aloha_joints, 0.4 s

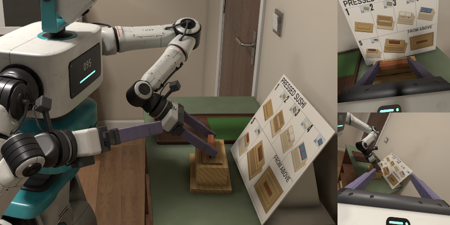R joints -3 37 47 131 -62 83 -55, 356 -250 1151, 50 86 -14, 82 -41 40, 128. L joints 96 29 -118 137 -150 101 126, 463 153 945, 80 18 -57, 22 -98 0, 99. Torso joints 359. Base. Camera 655 -1166 1605, -22 89 -39, 97 25 3
[1.681, 0.507, -2.057, 2.385, -2.622, 1.771, 2.193, 0.78, -0.051, 0.653, 0.821, 2.281, -1.088, 1.445, -0.956, 1.00, 0.359, 0.000, 0.000, 0.000]

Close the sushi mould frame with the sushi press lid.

[1.674, 0.502, -2.073, 2.377, -2.635, 1.763, 2.204, 0.70, -0.052, 0.651, 0.821, 2.281, -1.088, 1.446, -0.957, 1.00, 0.359, 0.000, 0.000, 0.000]
